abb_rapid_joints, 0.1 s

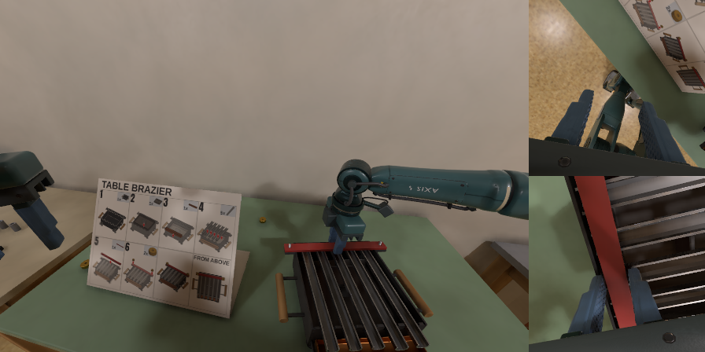R joints 102 50 -105 108 -84 82 -32, 441 -214 119, 0 1 -100, -100 2 0, 26. L joints 130 75 -92 123 -60 113 79, 299 310 313, 0 0 -100, 41 -91 0, 50. Torso joints 353. Base. Camera 120 -5 508, 88 -5 -48, -5 -100 0
T_ROB_R: MoveAbsJ [101.9,49.6,-105.2,107.7,-84.1,81.8,-32.4], vmax, fine, tool0;
T_ROB_R: g_MoveTo 25.8;
T_ROB_L: MoveAbsJ [129.6,74.7,-92.0,123.4,-59.7,113.2,78.8], vmax, fine, tool0;
T_ROB_L: g_MoveTo 49.7;
Set_torso [352.9];
Set_base [0.0,0.0,0.0];

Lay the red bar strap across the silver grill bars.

T_ROB_R: g_MoveTo 35.7;
Set_base [-0.1,0.0,0.0];
